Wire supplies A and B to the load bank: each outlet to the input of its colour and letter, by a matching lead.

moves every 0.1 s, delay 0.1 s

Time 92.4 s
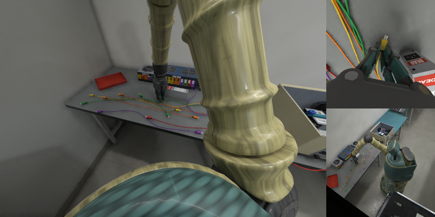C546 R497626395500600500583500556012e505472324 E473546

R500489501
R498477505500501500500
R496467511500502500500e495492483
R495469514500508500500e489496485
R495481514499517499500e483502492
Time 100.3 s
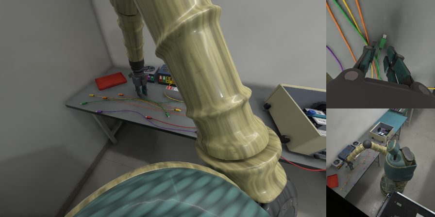C546 R464624403500600500572500570028e488480322 E473546

R500504500
hold
hold
hold
hold
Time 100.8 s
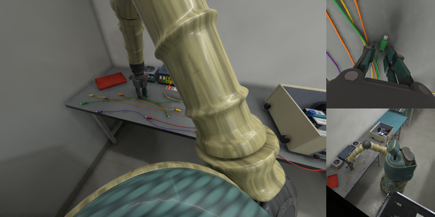C546 R464627403500600500572500570028e487481323 E473546

R500500499500500500471
hold
hold
hold
hold
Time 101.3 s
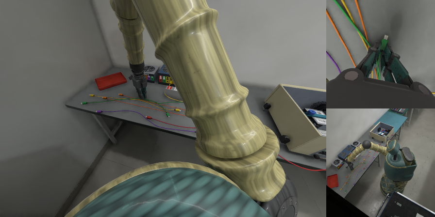C546 R464627403500600500572500570012e487481323 E473546

hold
R500499500
R500494500
R501486499
R508473495
R517465490500502500500e512479476
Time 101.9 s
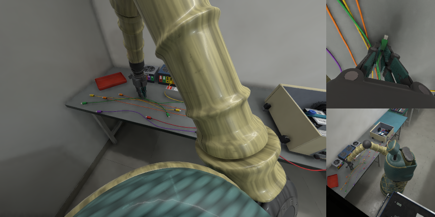C546 R464624402500600500572500570012e488480322 E473546

R531471481499507500500
R544485474499513499500
R552495473499516499500
R555499473500517500500
R556500477500517499500e516487487
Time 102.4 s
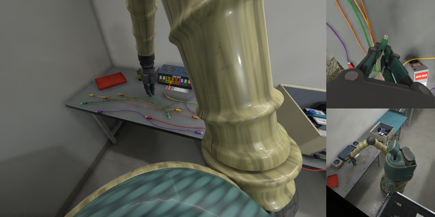C546 R486612390500600500584500554012e500466308 E473546

R557500480499517499500e514490490
R557500482499517499500
R558500483500517499500
R558500483500517499500
R557500483499516499500
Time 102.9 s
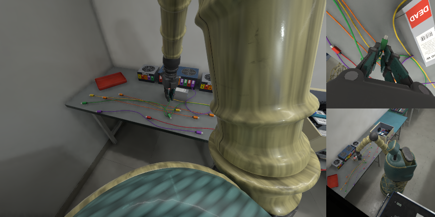C546 R517612379499600500597501524012e511460304 E473546

R554500486499515499500
R549500490500514499500
R541500497500513498500e507500506
R534500506500511498500e502504511
R527501517500509499500e502507517
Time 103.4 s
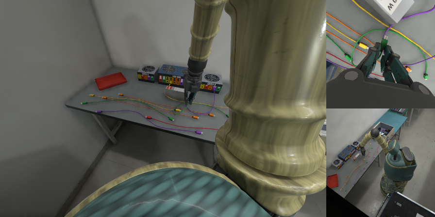C546 R542612373499600500600501499012e520458305 E473546

R523501526500509499500e502510523
R519501538500509499500e500513529
R515501547500509500500e499517534
R513502550500508500500e499519534
R512502547501507499500
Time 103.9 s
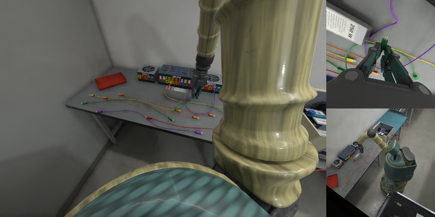C546 R554613390500600499598500482012e522464319 E473546

R505501538501506499500
R497500529501505500500
R487499523501503500500
R478500518
R470500514
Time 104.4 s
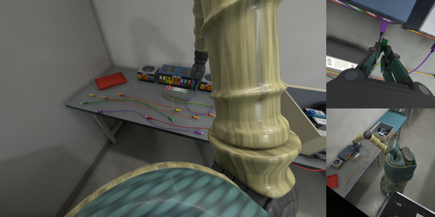C546 R555613409500600499596500472012e519472331 E473546

R467501511
R474504509
R483508507500501501500
R492511505
R498510504
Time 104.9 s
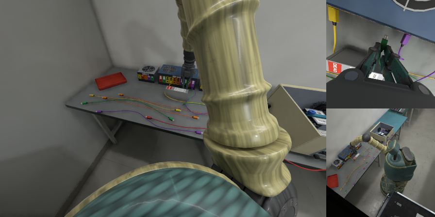C546 R541615416500600499596500471012e511477333 E473546

R500506502
hold
hold
hold
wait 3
R501499501
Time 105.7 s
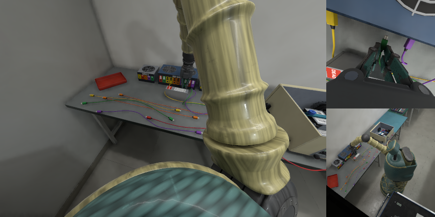C546 R541619417500600499596500471012e511478335 E473546

R502498503
R502498506e496504503
R502499507e496505504
R502500507e500504505
R502499507500501500500e502503504
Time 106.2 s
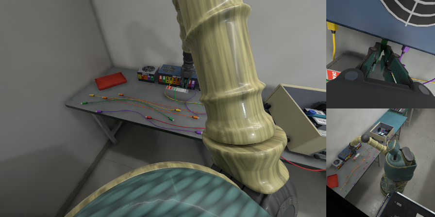C546 R542618420500600499596500471012e511479336 E473546

R502499507
R503499509
hold
hold
hold
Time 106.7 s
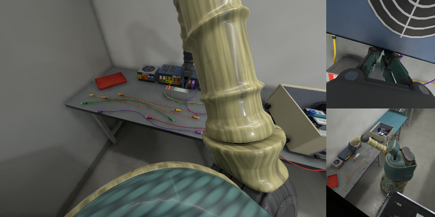C546 R543618422499600498596500471012e512481338 E473546

R500499500
R500499499
hold
hold
R500499500500500500500
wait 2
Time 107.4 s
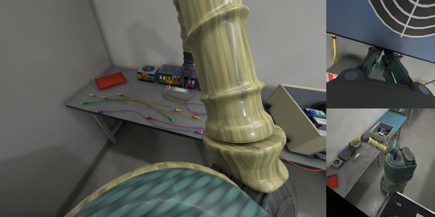C546 R543618422499600499596500471012e512480338 E473546

hold
R500500499500500500516
hold
hold
R499499500
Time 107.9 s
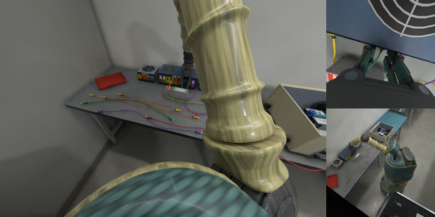C546 R543618422499600499596500471028e512480338 E473546

R499497500
R499491500501500499500
R493484499
R478480499501500499500
R464479499
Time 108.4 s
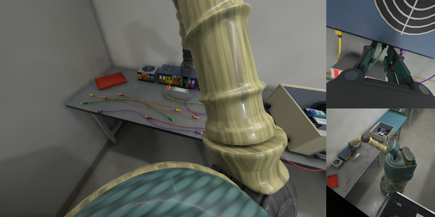C546 R540613422500600500596500471028e510479336 E473546

R453479500
R447480500500496500500e471499479
R446483499500487501500e477498481
R451488498500479501500e489496486
R462494498500473500500
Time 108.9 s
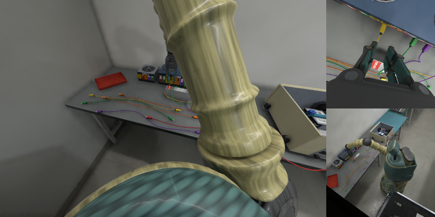C546 R514603422501600500599500484028e496477325 E473546

R471500497500470500500
R473503497500469501500
R469503496500468501500
R462505495500468501500
R454507493499469500500e497502501
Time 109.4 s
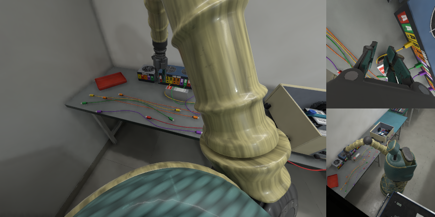C546 R495603420501600501591499540028e499475323 E473546

R448508491499472500500e489505500
R443509491500474501500e487506500
R443509490500475501500
R444509490500476500500
R443510490500477501500
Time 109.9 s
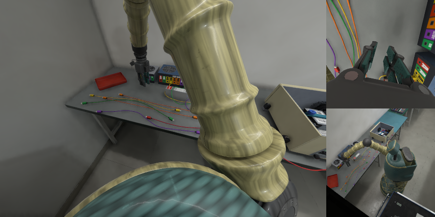C546 R466608416501600500559499581028e493478324 E473546

R443511490500480501500
R446513490500485501500
R451514491500490501500e476517500
R459513492e483515503
R469511493500499500500e495510508
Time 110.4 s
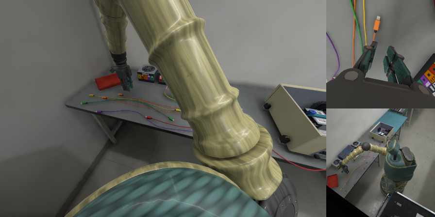C546 R437615411501600500533500594028e482485325 E473546

R481508496
R490505498500500501500
hold
R499499499
hold
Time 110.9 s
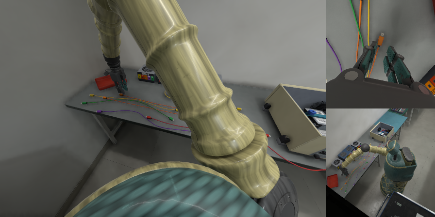C546 R429618409501600500532500595028e480489327 E473546

hold
hold
R500503499
R500508497
R499514496
R499517496
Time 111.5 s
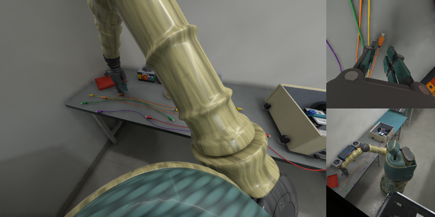C546 R429620409500600500532500595028e480490327 E473546

R499515497
R500510499
hold
hold
hold
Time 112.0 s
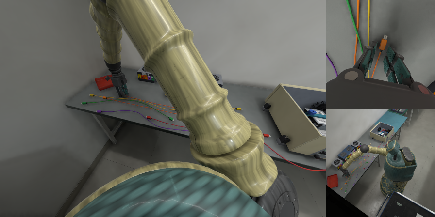C546 R428626408500600500532500595028e478492329 E473546

hold
R500500499500500500471
hold
hold
hold
R500499500
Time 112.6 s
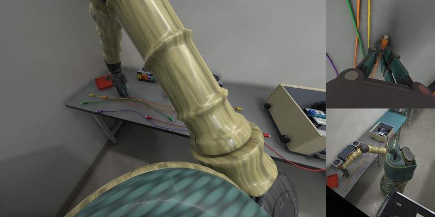C546 R428626408500600500532500595013e478492329 E473546

R500494500
R501486501
R506475502
R514468504500503500500
R527472507500513500500
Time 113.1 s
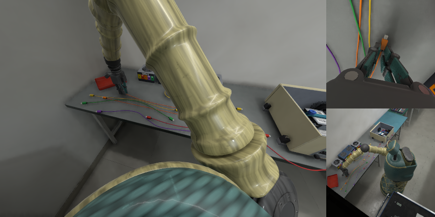C546 R430620408500600500532500595012e480489327 E473546

R537482510500524500500
R540493511499529500500e504492493
R538499511499530500500
R536501510500531499500
R536501510500531499500
